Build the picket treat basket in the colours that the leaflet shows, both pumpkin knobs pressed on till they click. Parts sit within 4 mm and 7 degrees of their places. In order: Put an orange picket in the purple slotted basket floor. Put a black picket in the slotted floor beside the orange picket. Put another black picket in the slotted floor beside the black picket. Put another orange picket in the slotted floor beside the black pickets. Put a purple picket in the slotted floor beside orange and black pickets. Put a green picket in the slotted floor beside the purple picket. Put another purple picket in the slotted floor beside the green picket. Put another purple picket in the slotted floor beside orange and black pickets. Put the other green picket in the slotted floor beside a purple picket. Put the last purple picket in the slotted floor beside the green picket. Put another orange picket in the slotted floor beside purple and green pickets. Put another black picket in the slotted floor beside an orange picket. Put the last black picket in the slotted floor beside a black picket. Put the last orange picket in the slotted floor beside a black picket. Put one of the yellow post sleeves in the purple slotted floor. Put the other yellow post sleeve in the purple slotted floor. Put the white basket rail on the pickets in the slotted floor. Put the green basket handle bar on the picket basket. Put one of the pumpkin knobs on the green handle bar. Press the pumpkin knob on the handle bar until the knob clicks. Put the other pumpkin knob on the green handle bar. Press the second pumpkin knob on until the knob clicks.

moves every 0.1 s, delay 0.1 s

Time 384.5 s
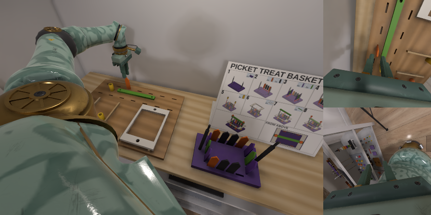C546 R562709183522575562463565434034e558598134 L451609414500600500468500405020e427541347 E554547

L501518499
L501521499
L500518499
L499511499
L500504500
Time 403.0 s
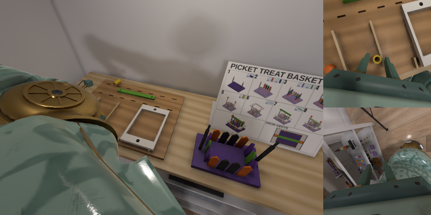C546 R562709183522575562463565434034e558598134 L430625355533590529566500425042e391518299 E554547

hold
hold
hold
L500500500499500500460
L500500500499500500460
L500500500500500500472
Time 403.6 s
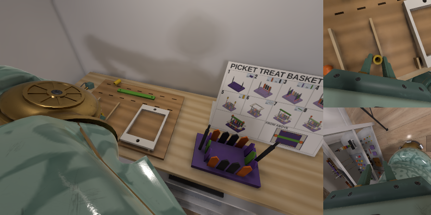C546 R562709183522575562463565434034e558598134 L430626355533590529566500425024e391519300 E554547

hold
L500493499
L500480499
L503466499500499500500
L508455497500498500500e504473477
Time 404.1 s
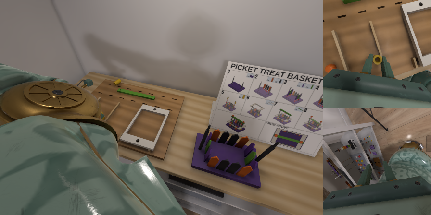C546 R562709183522575562463565434034e558598134 L431618355533590529567500425024e391514296 E554547

L515456496500494500500e510466485
L524465494500490500500e521458503
L531475495500488500500e524462513
L536480506500486500500e513485513
L536482520500483499500
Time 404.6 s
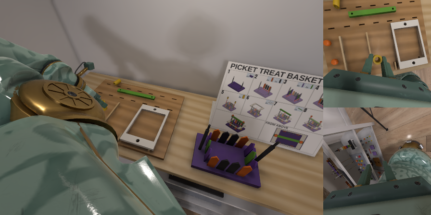C546 R562709183522575562463565434034e558597134 L443601353526590534578500438024e399498296 E554547

L538483529501482499500
L542485529501483500500
L547486524501485500500
L551488517501487500500
L552489509501488500500
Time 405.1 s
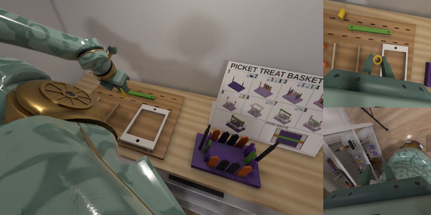C546 R562709183522575562463565434034e558597134 L466593366516590540593500462024e401508314 E554547

L553490502501489500500
L553491495500490500500
L553491489500491500500
L551491483500491500500
L547492478500490500500
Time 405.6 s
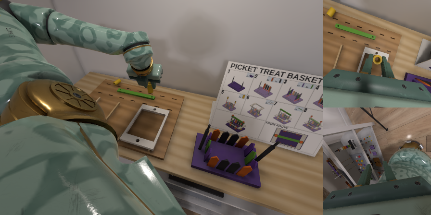C546 R562709183522575562463565434034e558597134 L491588364510590543598500478024e413522335 E554547

L536493477500491500500e548563531
L526495479500493500500e542533520
L521494481500495500500e535505515
L519495481500495500500e533493513
L522493475500493500500e541486514
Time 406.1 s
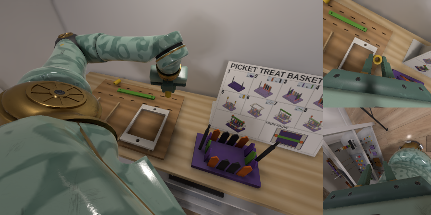C546 R562709183522575562463565434034e558597134 L509585352504590544600499492024e439545351 E554547

L525490464500490501500e558482514
L524488455500487501500e565476511
L519487451500484500500e566473504
L517488453500482500500e566476497
L519490459499481501500e563479491
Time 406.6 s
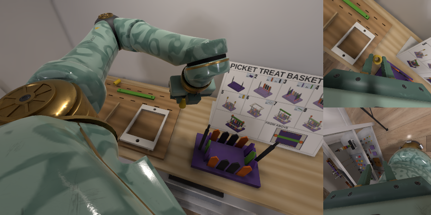C546 R562709183522575562463565434034e558598134 L520579330493589544599499517024e471533355 E554547

L529493468499481501500e558482487
L541495476499481500500e555483482
L550498480499482499500e553486478
L553500481500482499500e550488475
L552501482500482499500e546489472
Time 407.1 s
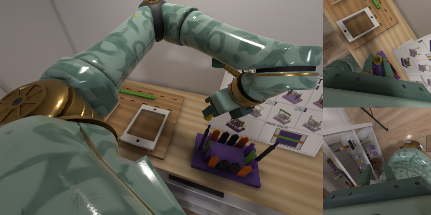C546 R562709183522575562463565434034e558598134 L541577317478589539587500549024e501524345 E554547

L552501482500482499500e544487467
L552501482499482499500e542491464
L553501481499482499500
L553502482499483498500
L552502482500483498500
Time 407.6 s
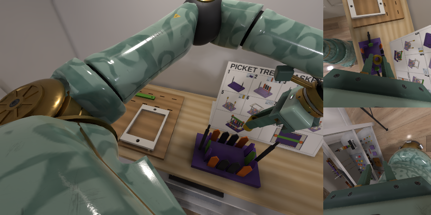C546 R562710183522575562463565434034e558598134 L568578307466589529566500575024e523521325 E554547

L545503484500485499500
L537505486500488499500
L525508492499493499500
L513510496499496499500
L505509499
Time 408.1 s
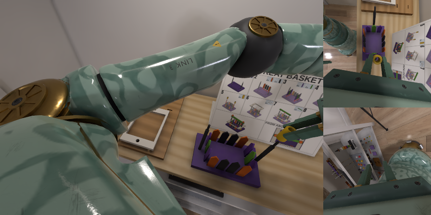C546 R562710183522575562463565434034e558598134 L585580302462590522550500587024e535526306 E554547

L502507500
hold
hold
hold
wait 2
L498508500500500499500
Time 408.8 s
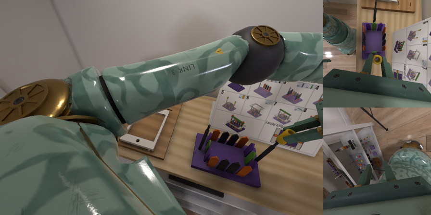C546 R562710183522575562463565434034e558598134 L585582301462590522550500587024e536528305 E554547

L497516500
L497519501
L499517500
L500513500
L500509500
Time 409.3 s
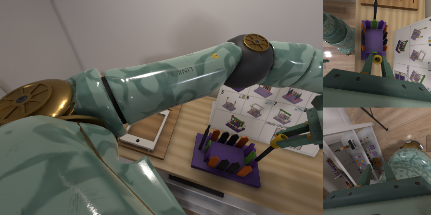C546 R562710183522575562463565434034e558598134 L585590302463590522550500587024e535533307 E554547

L499509500
L499513500
L499521500
L499529500
L500534500
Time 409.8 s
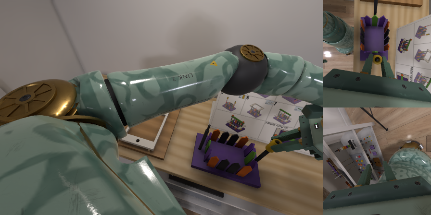C546 R562710183522575562463565434034e558598134 L585598302463590522550500587024e536539307 E554547

L500536500
L500536500
L500536500
L500532499500501499500
L499527499
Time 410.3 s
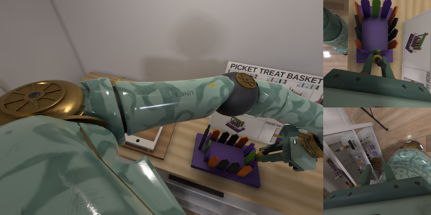C546 R562710183522575562463565434034e558598134 L585617302462590522550500587024e536551303 E554547

L499519500
L500512500
hold
L500501500
hold
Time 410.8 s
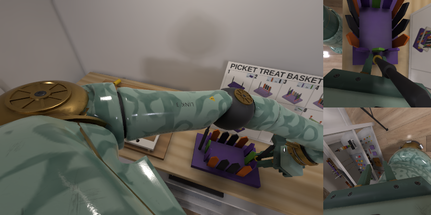C546 R562710183522575562463565434034e558598134 L585625302463590522550499586024e536555301 E554547

hold
L499500500500500500510
hold
hold
hold
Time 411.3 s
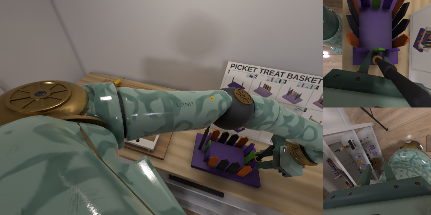C546 R562710183522575562463565434034e558598134 L584625302463590522550499586034e536555301 E554547

L503493498
L508481496
L509465495
L506452496
L503445498
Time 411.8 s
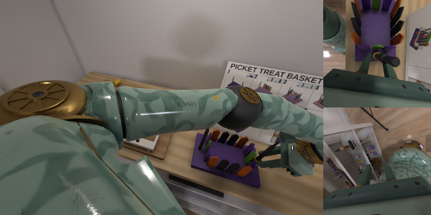C546 R562710183522575562463565434034e558598134 L587615300463590522550499586034e538547300 E554547

L501442500
L496444503500501500510
L489448509500503501500
L477462518500506501500e482473537
L464481529500510501500e471484553
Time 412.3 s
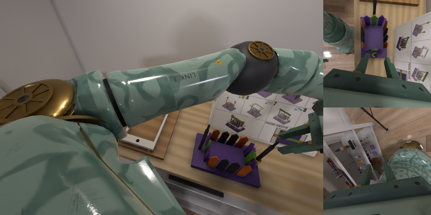C546 R562710183522575562463565434034e558598134 L585586302464590524553499585044e534529310 E554547

L456495536500512500500e464490558
L454500538499513500500
L453501537499514501500
L453501537500514501500
L454502537500514501500
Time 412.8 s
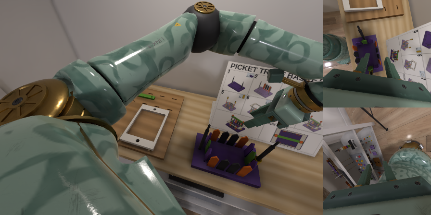C546 R562709183522575562463565434034e558597134 L563583320471591531571499570044e512524337 E554547

L454501538500513501500
L454501538500513501500
L454501537499514501500
L454503537499514501500
L454504537500514501500
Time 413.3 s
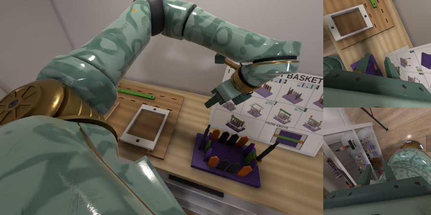C546 R562709183522575562463565434034e558597134 L539584339479591537586499550044e483522351 E554547

L455505536500513500500
L455507536500513500500
L456509536500513501500
L456510536500513501500
L457511535500513500500
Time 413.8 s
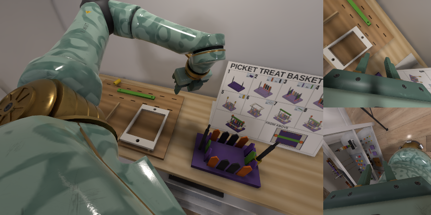C546 R562709183522575562463565434034e558598134 L516588358488591541596500528044e450527354 E554547

L456512535500513500500
L457513535501513500500
L457513536501513500500
L457513535500513501500
L457513535500513501500
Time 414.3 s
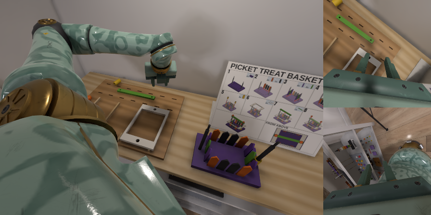C546 R562709183522575562463565434034e558597134 L493594377499591542600499504044e420541343 E554547

L457513535500513500500
L457513536500513500500
L457513535500513500500
L458512535501513500500
L457513535501513500500e488511485
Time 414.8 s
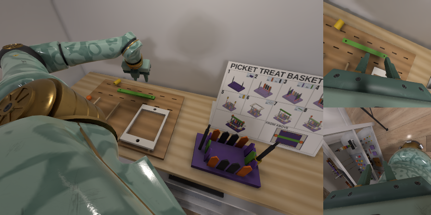C546 R562709183522575562463565434034e558598134 L471601395508591541598500481044e406548330 E554547

L457512535500513500500
L458513535500513500500
L458512536500513500500
L458512535500513500500e507501507
L458513535500514500500e513501513
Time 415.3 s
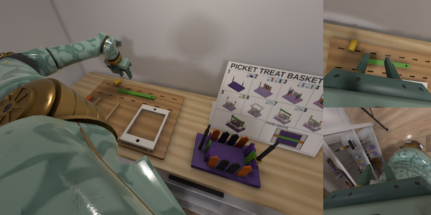C546 R562709183522575562463565434034e558597134 L448608414518591538591500458044e406550330 E554547

L463515531500512499500
L471517525500509500500
L481516517501506500500e519490518
L490513510e515489513
L495509504501501500500
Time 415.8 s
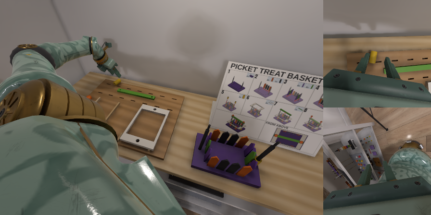C546 R562709183522575562463565434034e558597134 L432617426524591534582499443044e415546338 E554547

L499506501
L500503500
hold
L500500500
hold
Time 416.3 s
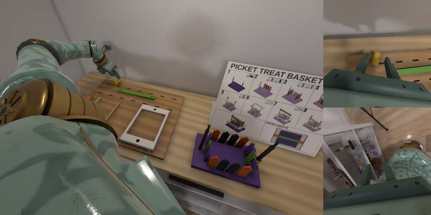C546 R562709183522575562463565434034e558598134 L432620427524590535582500443044e416546339 E554547

hold
hold
L500508499500498500500
L500516498500497500500
L500518499500497500500
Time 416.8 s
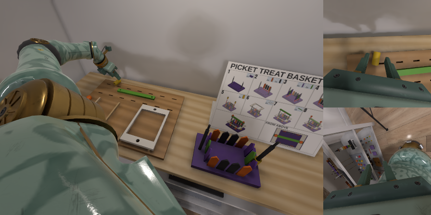C546 R562709183522575562463565434034e558598134 L432623427524590535583500445044e418545341 E554547

L500518499
L501516500
L500514500
L500509500
L500503500
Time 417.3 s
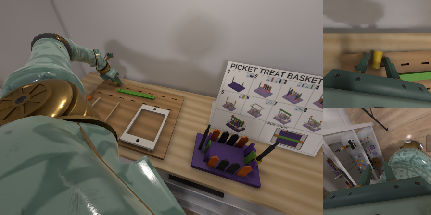C546 R562709183522575562463565434034e558598134 L432631427523591536584500446044e424544345 E554547

hold
hold
hold
L500500500500500500460
L500500500500500500460
L501500500500500500470
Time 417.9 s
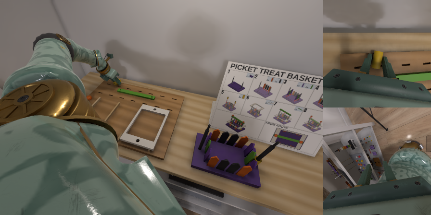C546 R562709183522575562463565434034e558598134 L432631427523591536584500446023e425544345 E554547

hold
L501498499
L501488498499501500500
L500478496500503500500
L499479490500508500500e475500485
